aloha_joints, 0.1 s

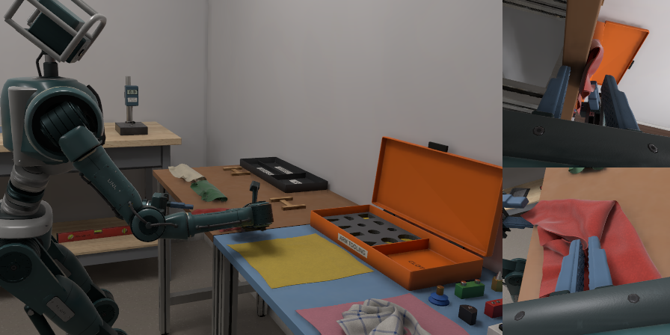R joints 33 14 -2 62 83 -95 93, 532 -141 31, 2 94 -34, 100 -2 0, 7. L joints 26 29 -86 107 -62 -60 9, 424 3 5, 93 -35 -8, 7 -3 100, 36. Torso joints 365. Base. Camera -1 -1504 526, 38 90 -23, 92 -38 3
[0.448, 0.512, -1.496, 1.861, -1.089, -1.046, 0.149, 0.33, 0.568, 0.248, -0.029, 1.074, 1.455, -1.665, 1.626, 0.07, 0.365, 0.000, 0.000, 0.000]

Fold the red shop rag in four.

[0.446, 0.513, -1.497, 1.863, -1.091, -1.048, 0.149, 0.00, 0.568, 0.248, -0.029, 1.075, 1.455, -1.664, 1.626, 0.04, 0.365, 0.000, 0.000, 0.000]
